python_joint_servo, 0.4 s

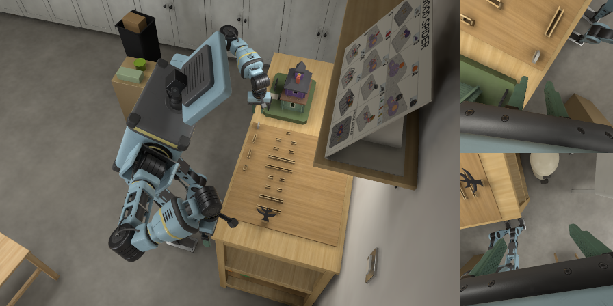R joints 170 77 -113 110 -66 115 -144, 358 -430 384, 1 1 -100, 0 -100 -1, 110. L joints 107 79 -93 130 84 -84 -25, 361 353 113, 0 -1 -100, -97 -23 0, 30. Torso joints 435. Base. Camera 562 -924 1634, -15 54 -83, 97 25 -1
right.servo_j([2.961, 1.344, -1.968, 1.927, -1.157, 2.010, -2.507])
right.gripper.move(0.110)
left.servo_j([1.874, 1.381, -1.626, 2.267, 1.459, -1.458, -0.443])
left.gripper.move(0.030)
torso.move(0.435)
base.move(0.000, 0.000, 0.000)

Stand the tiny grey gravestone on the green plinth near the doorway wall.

left.servo_j([1.834, 1.272, -1.632, 2.228, 1.428, -1.436, -0.629])
left.gripper.move(0.031)
